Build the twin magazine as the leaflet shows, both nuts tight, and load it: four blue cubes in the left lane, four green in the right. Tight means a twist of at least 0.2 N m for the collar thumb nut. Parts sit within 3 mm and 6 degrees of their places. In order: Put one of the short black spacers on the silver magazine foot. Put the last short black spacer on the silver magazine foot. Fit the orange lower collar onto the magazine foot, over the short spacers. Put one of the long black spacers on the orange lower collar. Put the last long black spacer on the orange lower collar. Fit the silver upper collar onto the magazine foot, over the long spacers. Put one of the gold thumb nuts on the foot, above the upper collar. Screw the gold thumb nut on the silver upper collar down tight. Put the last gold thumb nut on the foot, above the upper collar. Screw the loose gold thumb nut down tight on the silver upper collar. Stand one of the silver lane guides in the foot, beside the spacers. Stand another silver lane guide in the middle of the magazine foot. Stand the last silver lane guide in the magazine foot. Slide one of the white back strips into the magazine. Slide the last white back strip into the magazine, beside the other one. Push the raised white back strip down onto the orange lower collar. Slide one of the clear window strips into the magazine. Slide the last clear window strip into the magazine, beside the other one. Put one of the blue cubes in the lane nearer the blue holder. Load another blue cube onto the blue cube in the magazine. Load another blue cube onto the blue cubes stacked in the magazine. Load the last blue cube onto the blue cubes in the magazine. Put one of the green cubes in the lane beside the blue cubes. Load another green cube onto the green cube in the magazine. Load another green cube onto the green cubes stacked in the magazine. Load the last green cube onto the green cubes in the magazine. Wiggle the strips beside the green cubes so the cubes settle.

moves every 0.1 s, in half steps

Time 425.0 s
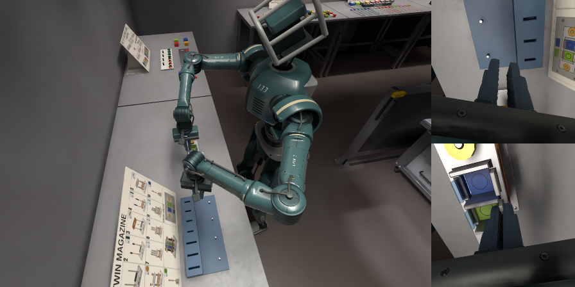C548 R463691414500600501402500483003e471619485 L481688348500600498401501517012e544628309

R500500500500500500523
hold
hold
hold
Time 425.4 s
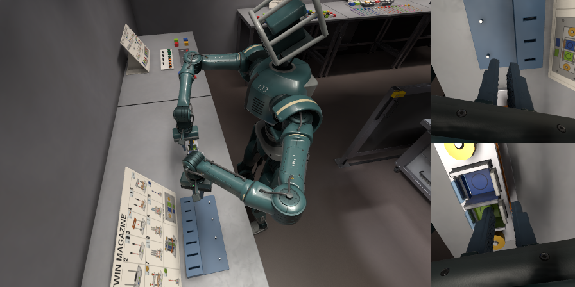C548 R464691414500600501402500483026e471619485 L481688348500600498401501517012e544628309

hold
hold
R500498500
R500482500
R503466500501496502500
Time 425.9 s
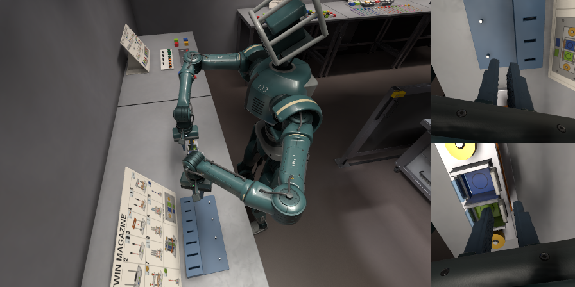C548 R463690414500600501402500483026e471618485 L481688348500600498401501517012e544628309

R511456501504476502500
R520454502510456502500
R526464500512442505500e508466481
R528476500514434507500
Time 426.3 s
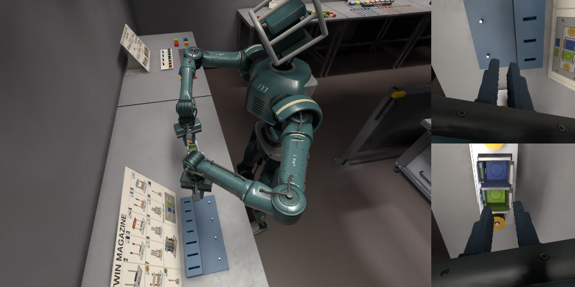C548 R467681414496600506410499456026e472612484 L481688348500600498401501517012e544628309

R528484500512430508500
R527484498510432510500
R526482500510432512500
R527482498509430514500
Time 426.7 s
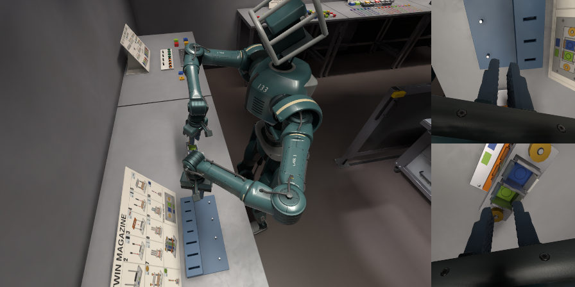C548 R473677414484598509444499417026e473607481 L481688348500600498401501517012e544627309

R529482497506430513500
R527482496504432515500
R526484494504436515500
R525488495503440513500
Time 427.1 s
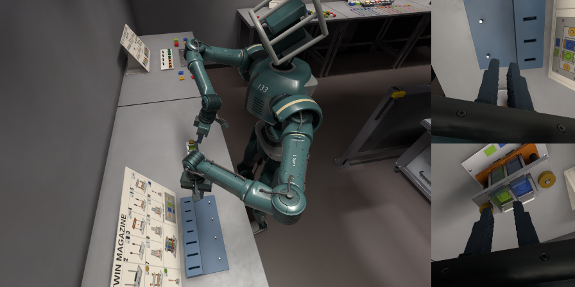C548 R479673413470595502492499400026e474602481 L481688348500600498401501517012e544627309

R519498495500454510500
R513508497499472506500
R506510498498486501500
hold
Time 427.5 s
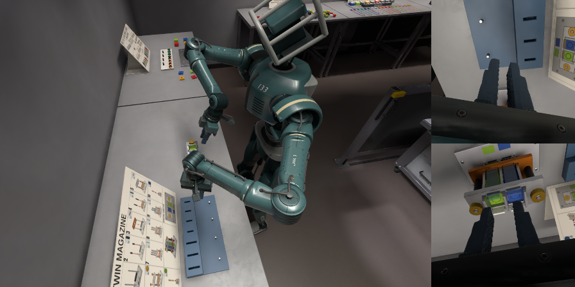C548 R482674412466594494517500401026e474602482 L481688348500600498401501517012e544627309

R498500501500500500500
hold
R503500500500500500534
R517506502
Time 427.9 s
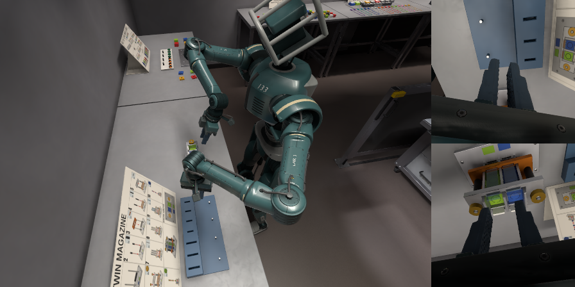C548 R482674412466594493517499402035e474602482 L481688348500600498401501517012e544627309

R534514506
R553520511
R561524512
R556522511
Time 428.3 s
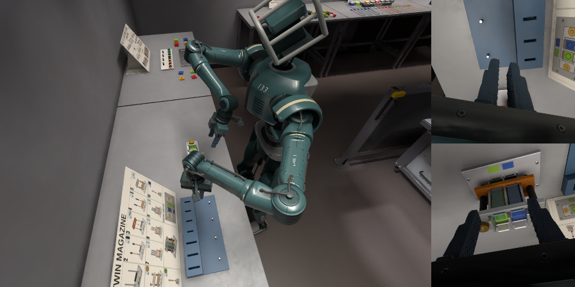C548 R494679414466594493518500402060e475603478 L481688348500600498401501517012e544627309

R543516508e507500476
R524508504
R508504501
hold
